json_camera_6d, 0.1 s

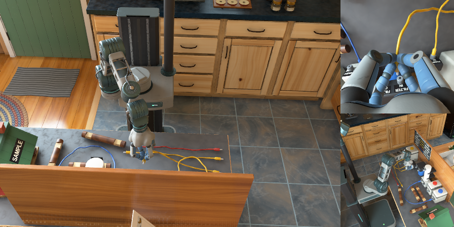R -113 185 1513, 7 78 63, 59 48 -65, 8, tips 0 -12 158, 10 0 158, 0 15 155, -16 0 155. Base. Camera 1401, 1 -68 -73
{"arm": {"position": [-0.113, 0.185, 1.513], "rotation": [0.803, -0.414, 0.429, 0.593, 0.476, -0.650], "gripper": 0.008, "thumb": [0.000, -0.012, 0.158], "index": [0.010, 0.000, 0.158], "middle": [0.000, 0.015, 0.155], "ring": [-0.016, 0.000, 0.155]}, "base": [0.000, 0.000, 0.000]}

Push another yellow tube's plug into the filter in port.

{"arm": {"position": [-0.110, 0.198, 1.509], "rotation": [0.776, -0.460, 0.431, 0.630, 0.539, -0.559], "gripper": 0.000, "thumb": [0.000, 0.020, 0.135], "index": [-0.032, 0.000, 0.120], "middle": [0.000, -0.021, 0.126], "ring": [0.021, 0.000, 0.126]}, "base": [0.000, 0.000, 0.000]}
